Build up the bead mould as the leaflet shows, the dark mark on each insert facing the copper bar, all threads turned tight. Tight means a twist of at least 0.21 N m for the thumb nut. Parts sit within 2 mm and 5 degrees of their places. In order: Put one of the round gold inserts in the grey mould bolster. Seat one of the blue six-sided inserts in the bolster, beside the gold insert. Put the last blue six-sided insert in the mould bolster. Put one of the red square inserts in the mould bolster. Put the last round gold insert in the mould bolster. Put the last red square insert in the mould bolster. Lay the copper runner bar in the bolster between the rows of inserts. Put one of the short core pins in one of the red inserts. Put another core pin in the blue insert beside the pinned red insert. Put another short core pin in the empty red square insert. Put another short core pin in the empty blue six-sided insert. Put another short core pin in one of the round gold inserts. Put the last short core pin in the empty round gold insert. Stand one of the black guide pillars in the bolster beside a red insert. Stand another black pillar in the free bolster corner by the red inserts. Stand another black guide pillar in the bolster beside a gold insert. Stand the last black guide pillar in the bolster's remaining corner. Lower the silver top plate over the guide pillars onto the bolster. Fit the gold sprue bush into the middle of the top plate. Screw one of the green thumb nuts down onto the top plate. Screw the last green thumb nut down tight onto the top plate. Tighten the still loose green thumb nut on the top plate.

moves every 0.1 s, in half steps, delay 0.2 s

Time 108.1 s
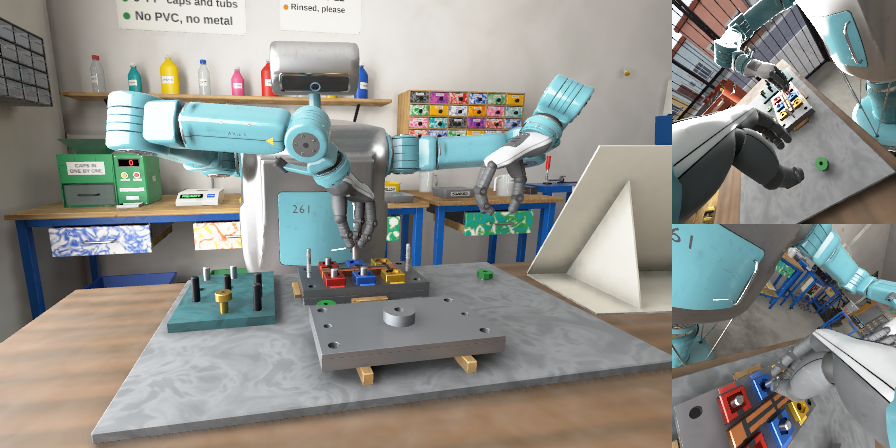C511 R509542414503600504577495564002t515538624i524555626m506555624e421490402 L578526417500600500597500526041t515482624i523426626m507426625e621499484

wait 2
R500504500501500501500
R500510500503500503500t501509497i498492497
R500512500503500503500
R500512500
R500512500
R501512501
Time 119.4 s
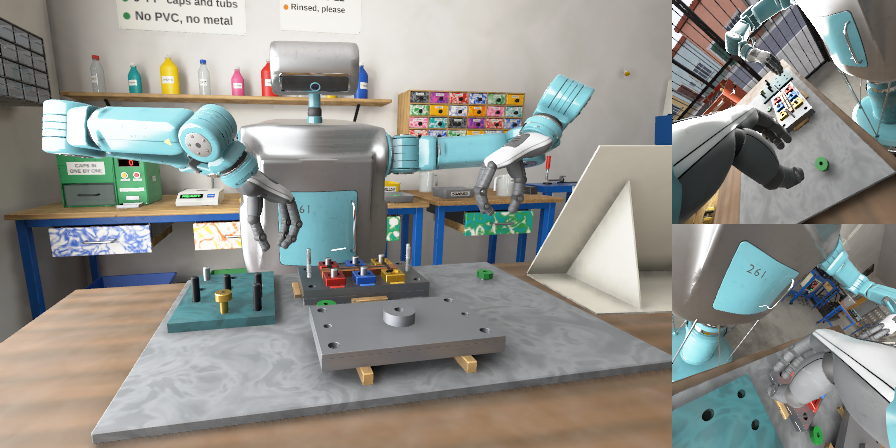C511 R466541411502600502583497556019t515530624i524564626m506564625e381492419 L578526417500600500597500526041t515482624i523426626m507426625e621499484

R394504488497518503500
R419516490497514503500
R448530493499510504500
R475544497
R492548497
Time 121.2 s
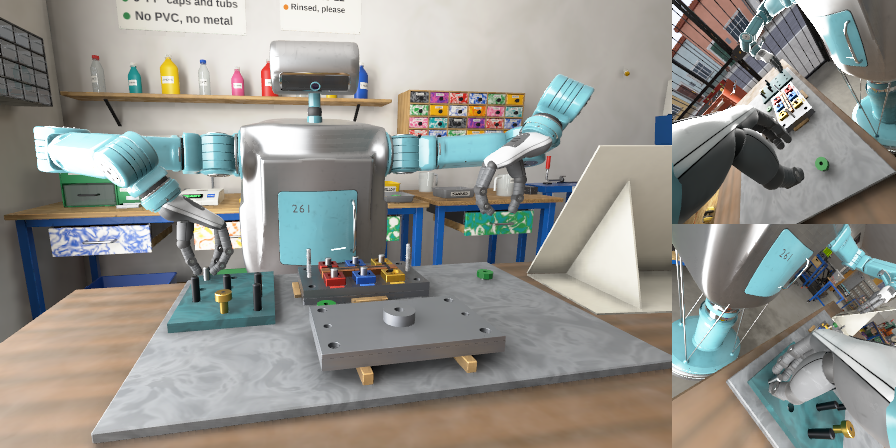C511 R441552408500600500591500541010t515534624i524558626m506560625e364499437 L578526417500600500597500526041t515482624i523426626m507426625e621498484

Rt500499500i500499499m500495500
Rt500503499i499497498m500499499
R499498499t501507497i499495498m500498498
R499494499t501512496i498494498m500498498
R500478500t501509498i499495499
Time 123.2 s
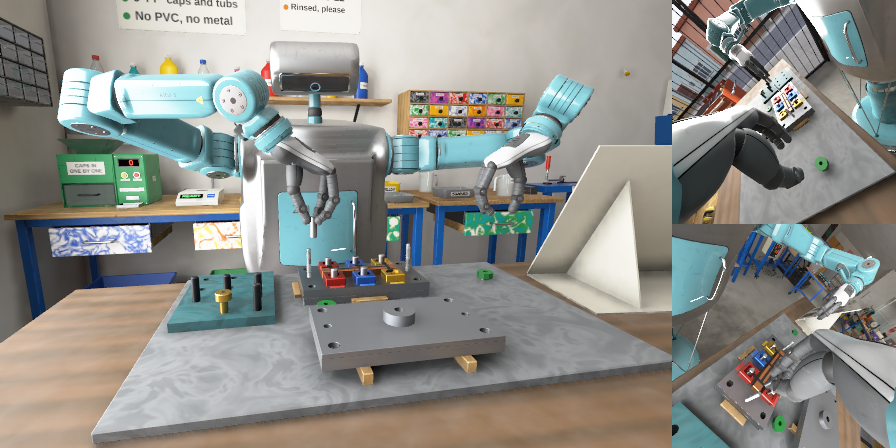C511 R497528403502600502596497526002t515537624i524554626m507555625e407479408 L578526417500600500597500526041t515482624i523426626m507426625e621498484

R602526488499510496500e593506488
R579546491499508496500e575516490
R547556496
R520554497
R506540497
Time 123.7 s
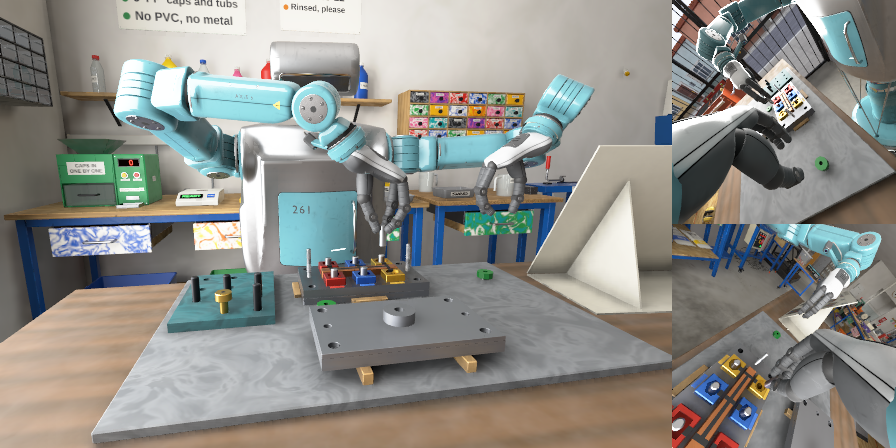C511 R523534401504600502598495518002t515537624i524554626m507555625e428481404 L578526417500600500597500526041t515482624i523426626m507426625e621498484

R501522499
hold
R499502499
hold
hold
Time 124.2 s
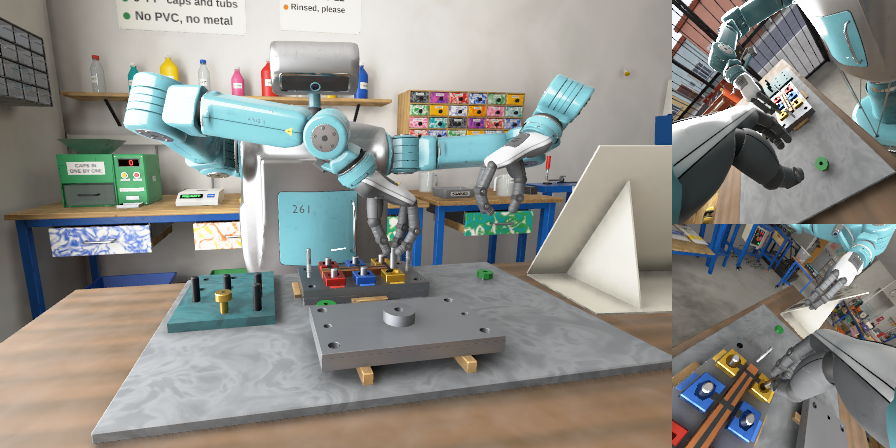C511 R525541400505600502598495518002t515537624i524554626m507555625e429484403 L578526417500600500597500526041t515482624i523426626m507426625e621499484

hold
hold
R500504500
R500510500503500500500
R500512500504500499500
R500512500
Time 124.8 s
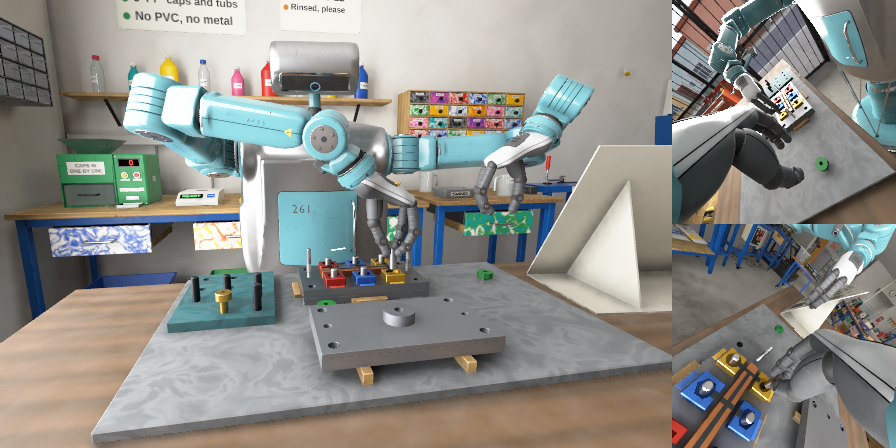C511 R525542400505600503598495518002t515537624i524554626m507555625e429485403 L578526417500600500597500526041t515482624i523426626m507426625e621499484

R500512500
R500512500
R500512500
R500512500t502510497
R500512500
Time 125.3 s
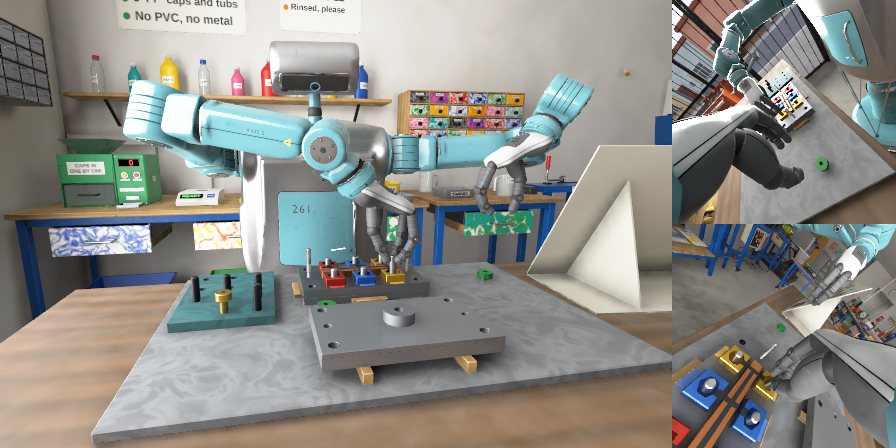C511 R525546400506600504598494517002t515537624i524554626m507555625e429487402 L578526417500600500597500526041t515482624i523426626m507426625e621499484

R500512500
R500512500
R500510500e503500500
Re501494501
hold
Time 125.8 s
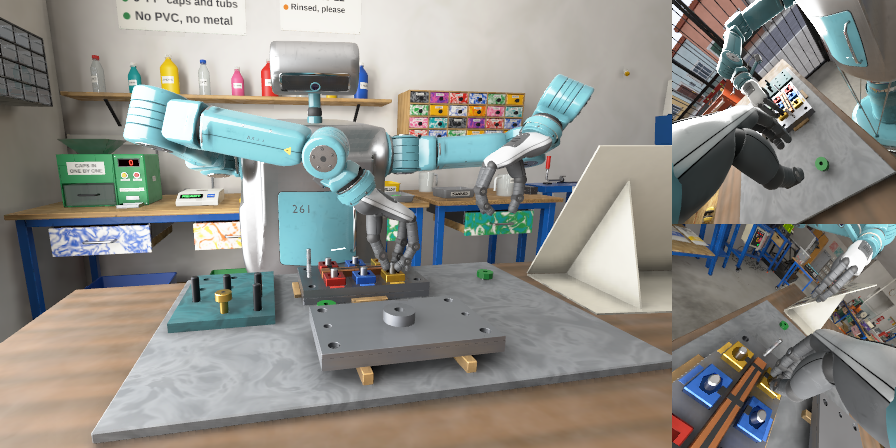C511 R525549400506600504598494517002t516537624i524554626m507555625e429488402 L578526417500600500597500526041t515482624i523426626m507426625e621499484

hold
R500500497t501508497i499495498
R500500497500498500500t500503499i499498499m500498499
Rt500499500i500501500m500501500
R500498500500502500500t500499500
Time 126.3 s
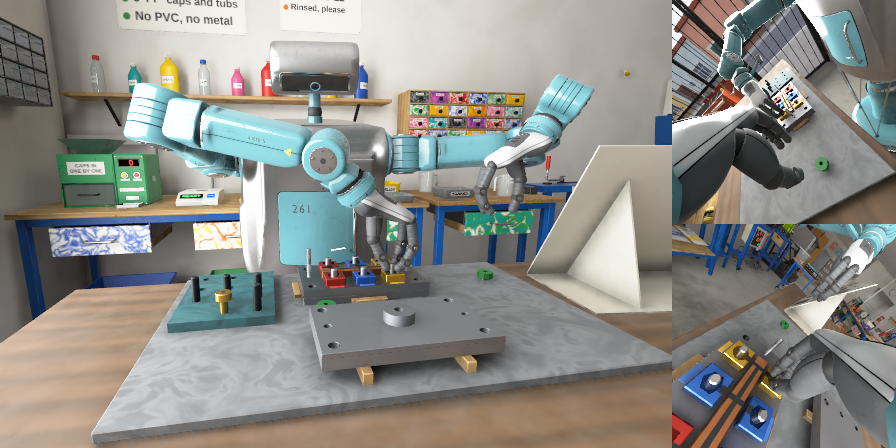C511 R525549400506600504598494518003t516537624i525554626m507555625e430488402 L578526417500600500597500526041t515482624i523426626m507426625e621498484

R500484500t500498500i500502500m500502500
R499466499500500500500t500498500i499502500m500503500
R487452496500494500500t500495500i500506500m500505500
R467452493499488501500t500493500i499509499m500507500
R438470486499476501500t500496500i500507499m500505500
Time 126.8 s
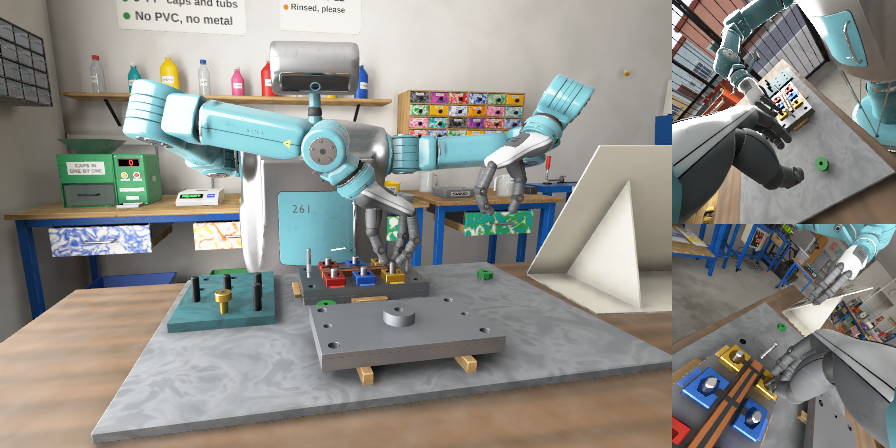C511 R524543400506600504598494519010t516534624i524558626m507559625e428486403 L578526417500600500597500526041t515482624i523426626m507426625e621498484

R412490480497464503500e442522499
R392500475497456503500i500501500e432524503
R383500473497452503500e435524506
R378500472497450503500e442524507
R378502472497450503500e448520510
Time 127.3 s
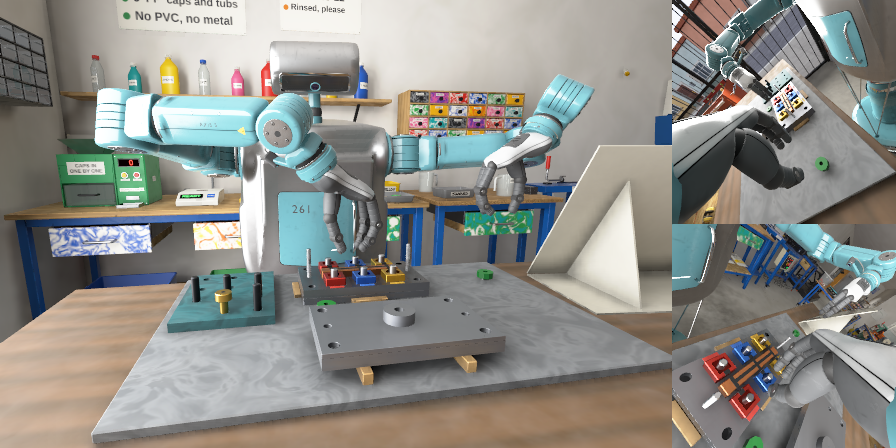C511 R501539395503600502587496549020t516530624i524565625m507564625e413491403 L578526417500600500597500526041t515482624i523426626m507426625e621499484

R384502472497452503500e455512511
R392504475497456506500
R418518480499466504500
R445534487499478504500
R472548494500488503500
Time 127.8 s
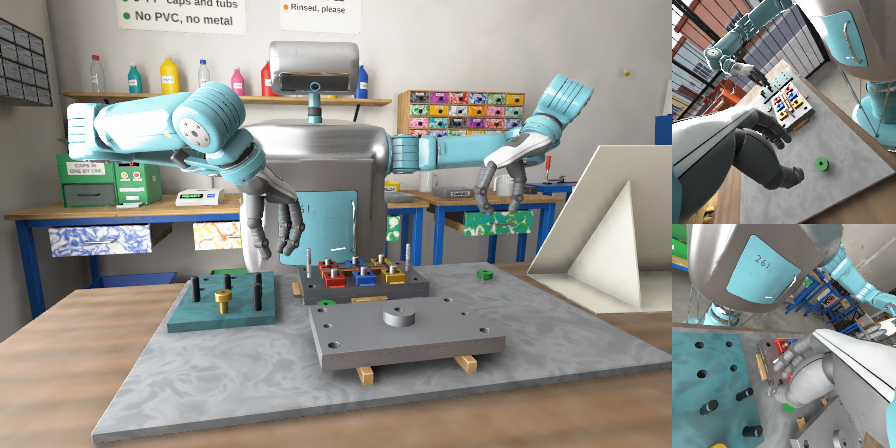C511 R473540389501600500562499579020t516530624i524564625m507564625e402495406 L578526417500600500597500526041t515482624i523426626m507426625e621499484

R490550499
R499538499
R500522500
hold
hold
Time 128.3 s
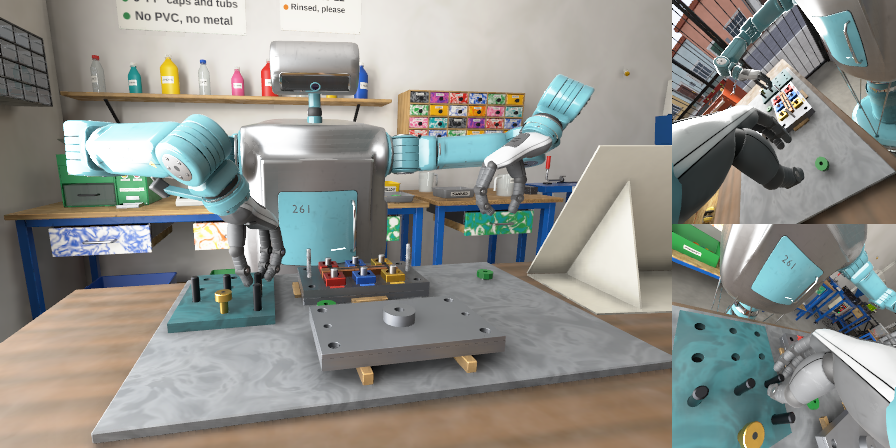C511 R469550388500600501557500582020t516530624i524564625m507564625e401500406 L578526417500600500597500526041t515482624i523426626m507426625e621498484

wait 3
R501500499t500505500i500496500m500495500
hold
R501502499i500495500m500495500
Rt499504500i500495500m500494500
Rt499504500i500495500m500495500
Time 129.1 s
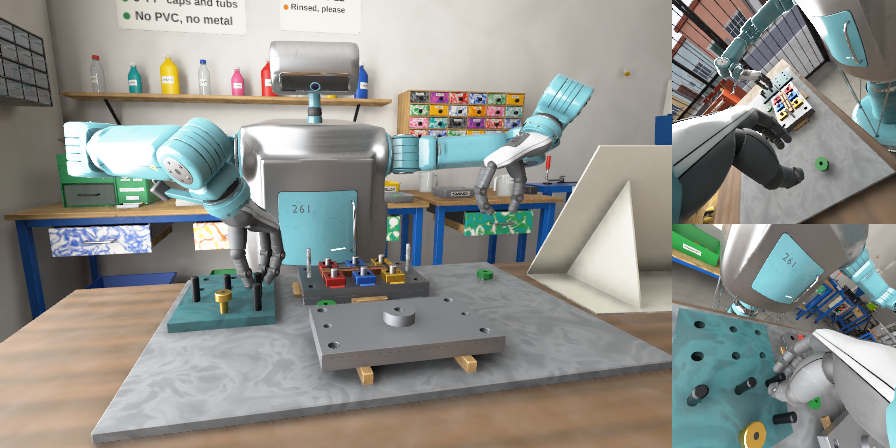C511 R469550388500600500558500582012t516533624i524561625m507560625e401500406 L578526417500600500597500526041t515482624i523426626m507426625e621498484

Rt500504500i500495500m500494500
Rt500499500i500495500m500499500
Rt501504498i499498499m500498498
R500498500t501509497i499498498m499497498e500490500
R500492500t501512496i499498498m499496498
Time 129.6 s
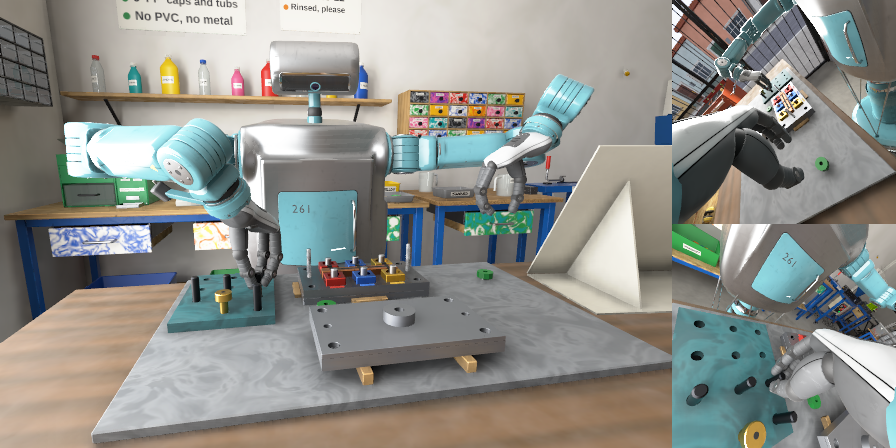C511 R469550388500600500558500582006t515535625i525556626m507555626e401500406 L578526417500600500597500526041t515482624i523426626m507426625e621498484

R500476500t501508498m500497499
R500458500i499496499
R503434500i498495498m500498499
R508424500t500505498
R530438504501500499500t500507498i498494498e524470496
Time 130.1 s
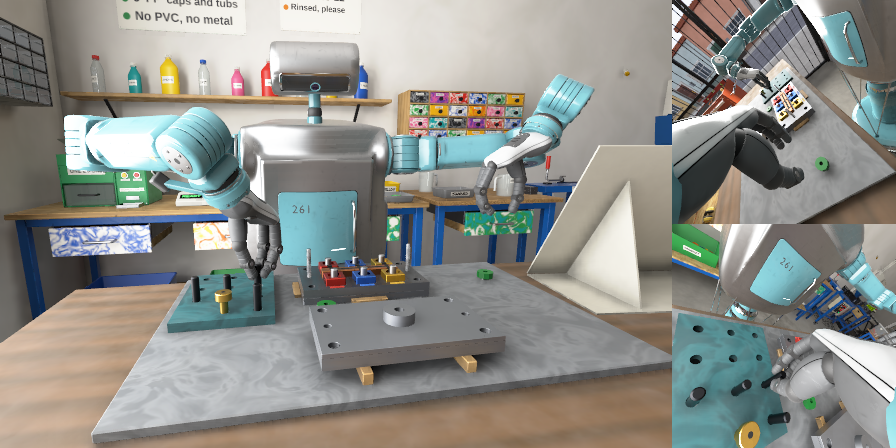C511 R469544388500600500558500582003t516538624i524558625m507554625e401496406 L578526417500600500597500526041t515482624i523426626m507426625e621499484

R554464508506500497500t500508498m500497499e545478489
R576486511508500497500t500509497i499493498
R589502513508500497500
R572522510506500497500t501509497
R544534507503500497500m500496498
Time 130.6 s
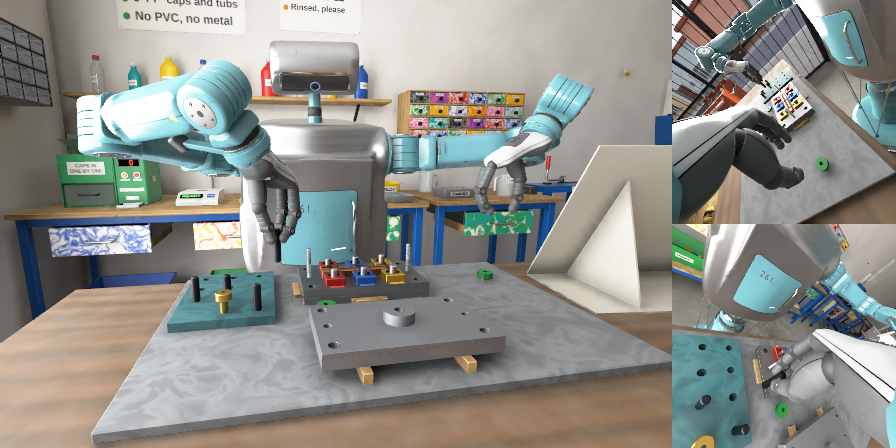C511 R482533389502600504557495582002t515538624i524557625m506554625e414492403 L578526417500600500597500526041t515482624i523426626m507426625e621498484

R517530503
R504520501
hold
hold
R500500500
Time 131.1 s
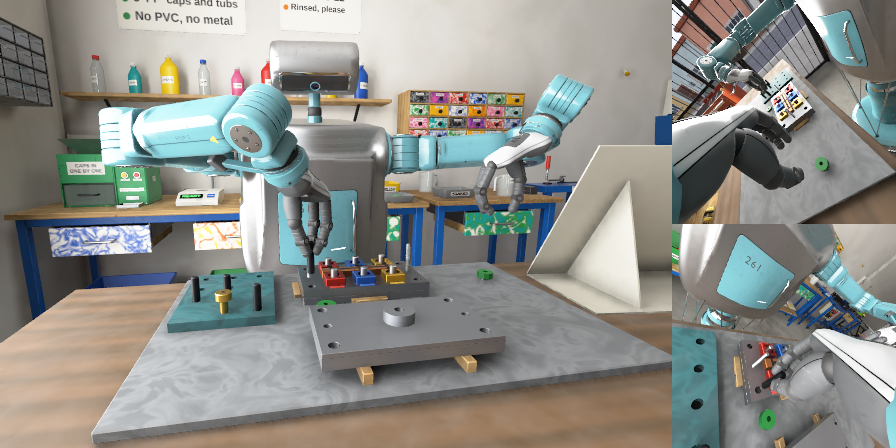C511 R490539391503600506557493582002t515538624i524557625m507553625e418496402 L578526417500600500597500526041t515482624i523426626m507426625e621498484

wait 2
R500502500
R500506500
R500510500
R499512499e501498499
R500512497
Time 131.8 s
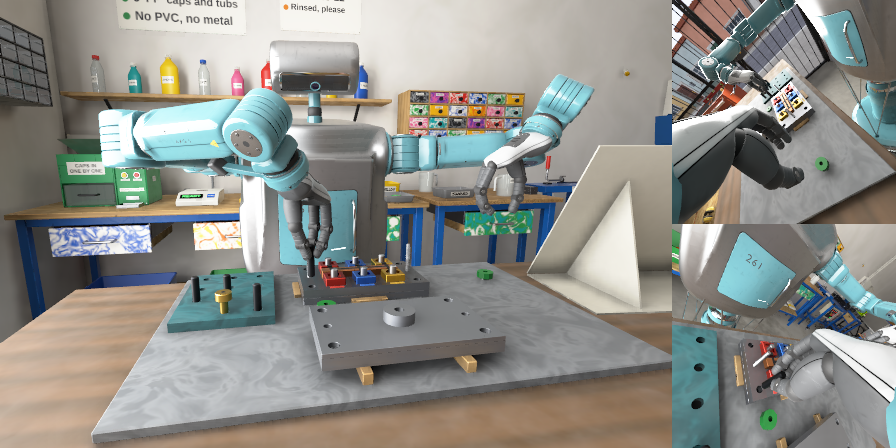C511 R490540391503600506557493582002t515538624i524557625m507553625e418497402 L578526417500600500597500526041t515482624i523426626m507426625e621498484

R501510499497500500500
R500512500
R499512501
R500512500
R500512500
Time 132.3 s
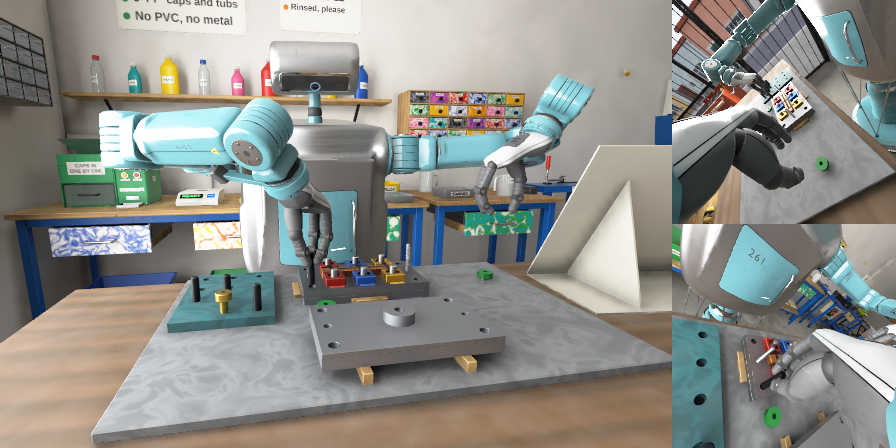C511 R490544390503600505557494582002t515538624i524557625m507553625e418497402 L578526417500600500597500526041t515482624i523426626m507426625e621499484

R500512500
R500512500t500509497i498492497m500497499
R500510500
R500506500
hold
